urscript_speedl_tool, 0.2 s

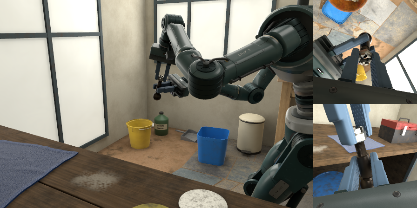R 5 219 989, -85 1 -53, -49 -37 79, 20. L 17 171 974, -18 93 33, -97 -23 11, 21. Camera 382, 0 28 96, 100 1 0

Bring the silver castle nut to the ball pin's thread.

speedl(in_tool([0.000, 0.000, 0.000, 0.00, 0.00, 0.00]), a=5) # right
rq_move(255) # right
speedl(in_tool([0.000, 0.000, 0.000, 0.01, -0.02, 1.32]), a=5) # left
rq_move(255) # left
